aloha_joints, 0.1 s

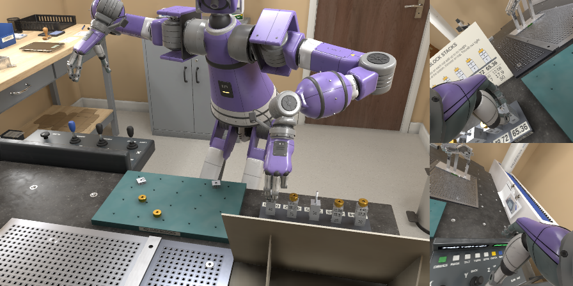R joints 116 97 -61 143 81 -91 61, 351 -332 272, 0 0 -100, 95 -30 0, 96, tips 15 -12 123, 21 106 124, 4 106 125, -13 107 122. L joints 77 86 -64 128 45 -67 71, 441 350 94, 0 1 -100, -95 -32 0, 19, tips 15 -29 124, 23 -64 125, 6 -63 125, -11 -43 56. Torso joints 441. Camera 1225 640 695, -76 -44 -48, -50 87 -1
[1.343, 1.494, -1.125, 2.238, 0.785, -1.168, 1.239, 0.20, 0.015, -0.029, 0.124, 0.023, -0.064, 0.125, 0.006, -0.063, 0.125, -0.011, -0.043, 0.056, 2.021, 1.690, -1.068, 2.492, 1.406, -1.585, 1.073, 1.00, 0.015, -0.012, 0.123, 0.021, 0.106, 0.124, 0.004, 0.106, 0.125, -0.013, 0.107, 0.122, 0.441]

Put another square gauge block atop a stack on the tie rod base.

[1.338, 1.492, -1.128, 2.235, 0.782, -1.165, 1.240, 0.05, 0.016, -0.042, 0.121, 0.022, -0.058, 0.123, 0.005, -0.055, 0.122, -0.011, -0.043, 0.055, 2.021, 1.687, -1.068, 2.491, 1.405, -1.586, 1.074, 1.00, 0.015, -0.012, 0.123, 0.021, 0.106, 0.124, 0.004, 0.106, 0.125, -0.013, 0.107, 0.122, 0.440]
